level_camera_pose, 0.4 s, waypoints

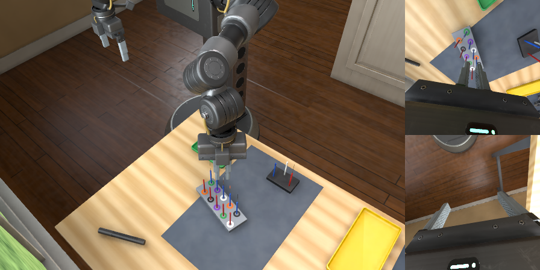R -327 619 954, 0 100 0, 68 0 -73, 110. L 13 691 487, 0 99 -12, 100 0 0, 15. Camera 812, -4 74 67, 100 5 0
R418655488500600500568500427110 L503673372500599488600500500015

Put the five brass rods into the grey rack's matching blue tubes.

R418655489 L500668365500596474600500500015
